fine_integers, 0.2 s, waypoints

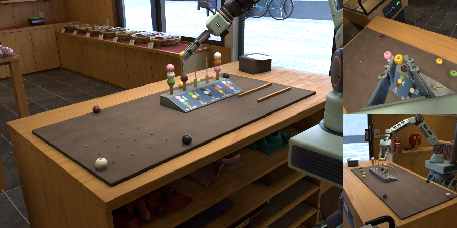R 663 -16 195, 49 54 -69, 73 -68 -2, 26. Base. Camera -357 881 468, 73 -58 -35, -63 -77 -5
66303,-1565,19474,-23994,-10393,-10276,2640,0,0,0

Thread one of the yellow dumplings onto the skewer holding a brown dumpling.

66302,-1557,19299,-23999,-10401,-10245,2176,2,20,0
